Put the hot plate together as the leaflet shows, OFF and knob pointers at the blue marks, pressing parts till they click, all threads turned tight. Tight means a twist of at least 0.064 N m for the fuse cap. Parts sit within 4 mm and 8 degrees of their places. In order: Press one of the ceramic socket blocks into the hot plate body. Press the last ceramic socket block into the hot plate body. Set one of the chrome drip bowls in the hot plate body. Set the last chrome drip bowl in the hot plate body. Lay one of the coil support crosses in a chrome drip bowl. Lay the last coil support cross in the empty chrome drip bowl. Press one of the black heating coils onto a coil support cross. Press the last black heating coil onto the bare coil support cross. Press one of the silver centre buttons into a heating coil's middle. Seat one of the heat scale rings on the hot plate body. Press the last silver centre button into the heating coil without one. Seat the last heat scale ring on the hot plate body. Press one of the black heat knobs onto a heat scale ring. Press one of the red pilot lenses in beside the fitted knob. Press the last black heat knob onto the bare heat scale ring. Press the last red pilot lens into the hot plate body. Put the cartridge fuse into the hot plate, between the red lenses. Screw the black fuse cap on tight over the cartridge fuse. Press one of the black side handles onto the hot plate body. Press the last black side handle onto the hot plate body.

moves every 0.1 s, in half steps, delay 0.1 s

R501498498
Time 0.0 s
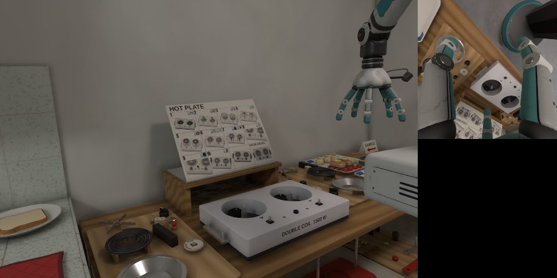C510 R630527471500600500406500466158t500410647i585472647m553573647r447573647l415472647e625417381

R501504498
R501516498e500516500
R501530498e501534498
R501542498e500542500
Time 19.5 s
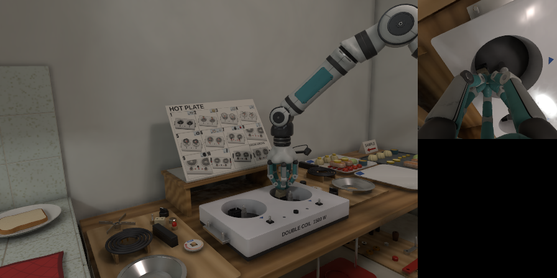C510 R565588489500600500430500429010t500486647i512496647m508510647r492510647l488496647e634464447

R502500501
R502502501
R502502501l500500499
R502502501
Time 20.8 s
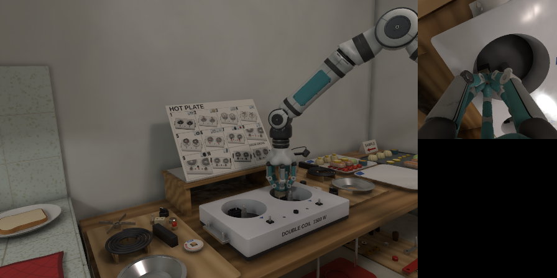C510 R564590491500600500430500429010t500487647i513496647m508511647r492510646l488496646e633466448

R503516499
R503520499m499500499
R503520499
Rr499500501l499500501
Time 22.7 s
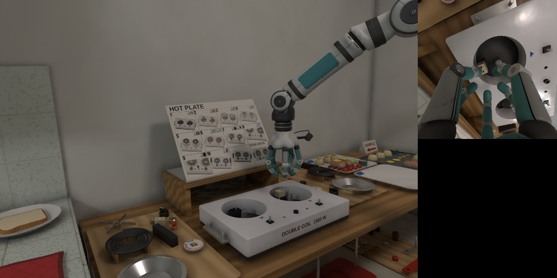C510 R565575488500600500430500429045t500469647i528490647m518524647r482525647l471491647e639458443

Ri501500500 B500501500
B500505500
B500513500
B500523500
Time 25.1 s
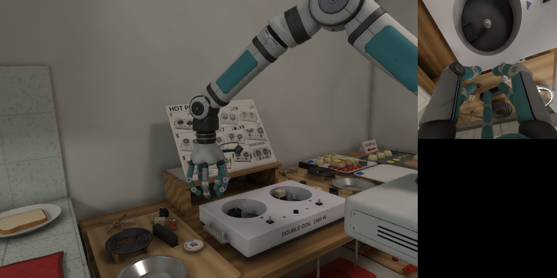C510 R498575451500600500430500429046t500469647i529490647m518525647r482525647l470491647e572458406

hold
hold
R481504505500506500500
R456510511500514500500
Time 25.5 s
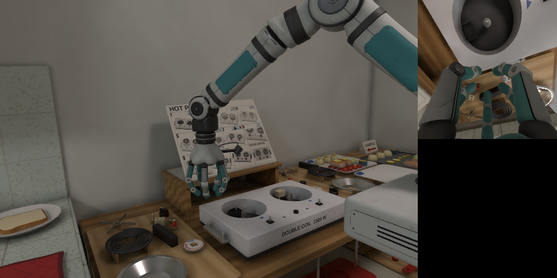C510 R495576452500600500427500431046t500469647i529490647m518525647r482525647l470491647e571459406

R430520517500526500500
R412522523500536500500
R404526525500542500500
R404526525501546503500
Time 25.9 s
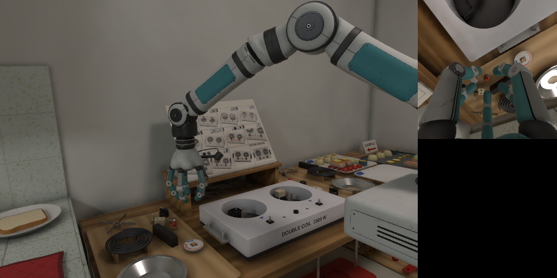C510 R477581456501600500413501451046t500469647i529490647m518525647r482525647l470491647e558475411

R415526522501540503500
R429522519501530503500
R444524513501520503500
R463526508501512503500
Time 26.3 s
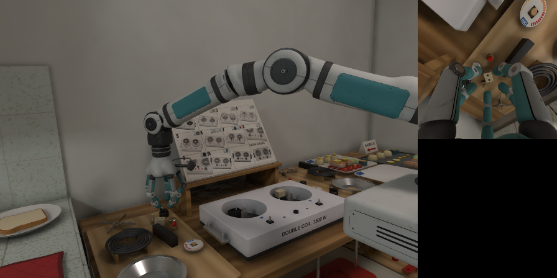C510 R459588461500600500403500474046t500469647i529490647m518525647r482525647l470491647e547496415

R481524505
R496518502
R502512501
hold
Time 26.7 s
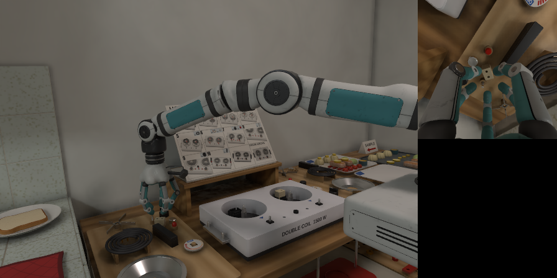C510 R457592461500600500403500475046t500469647i529490647m518525647r482525647l470491647e546503416

hold
hold
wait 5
R503518495
R502536492501500498500
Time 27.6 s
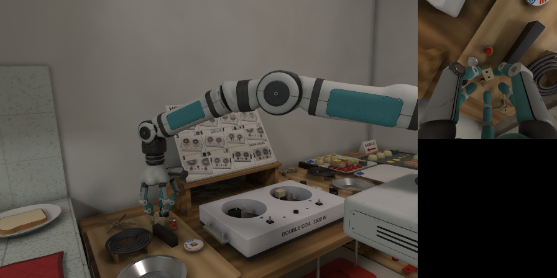C510 R457592461500600500403500475046t500469647i529490647m518525647r482525647l470491647e545504416

R501536494
R501524498
R505512499
hold
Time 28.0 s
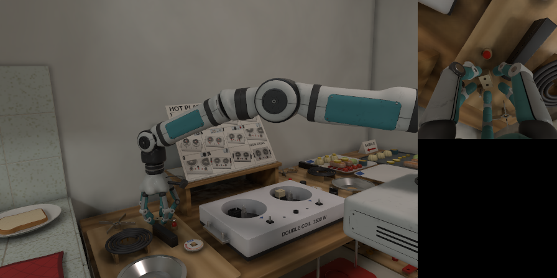C510 R457600460501600500403501475046t500469647i529490647m518525647r482525647l470491647e544507415

R503496499
R503498499t500503500i498501500m499499500r501498500l502501500
Rt500506500i495502500m497496500r503496500l505502500
Rr503496500
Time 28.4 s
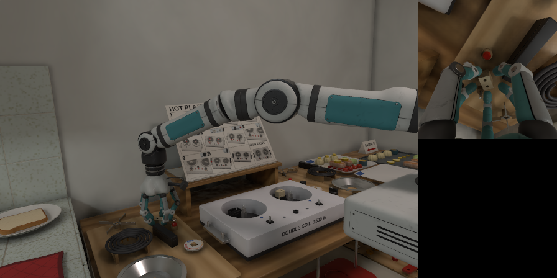C510 R457600460501600500403501475044t500470647i529491647m518524647r482525647l471491647e544507416

Rt500506500i495502500m497496500r503496500l506501500
Rt500506500i495502500m497496500r503496500l506501500
Rt500506500i495501500m497496500r503496500l506501500
Rt500502500i495501500m497496500r500499500l506502500
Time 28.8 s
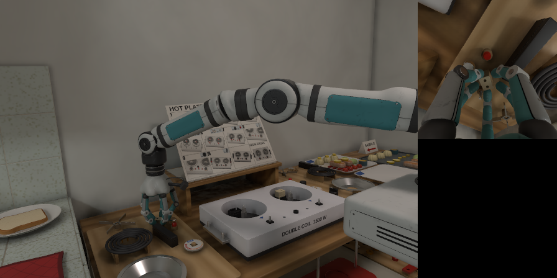C510 R457600460501600500403501475032t500477647i523493647m514520647r485521647l478492647e544507416

Rt500500499i495502500m497496500l506502499
Ri495502500m497496500l506502500
Ri494502500m497496500l501501499
Rt500502499i498500499m499499499r501497499l503501499
